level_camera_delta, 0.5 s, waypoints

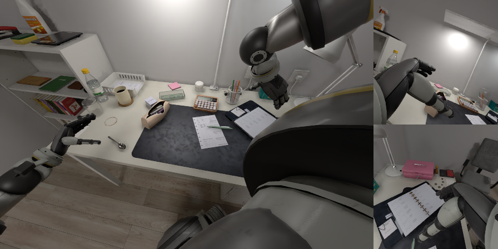R 270 259 357, 14 86 49, 86 14 -49, 81, tips 13 -10 103, 18 89 104, 3 90 105, -11 90 102, -24 88 86. L -310 327 259, 84 23 49, 38 38 -84, 81, tips 13 10 103, 18 -89 104, 3 -89 105, -11 -90 102, -24 -88 86. Head -34 50. Camera 548, 0 76 65, 100 0 0

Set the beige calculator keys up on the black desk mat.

R505495531537546516500 L500501500500500500500
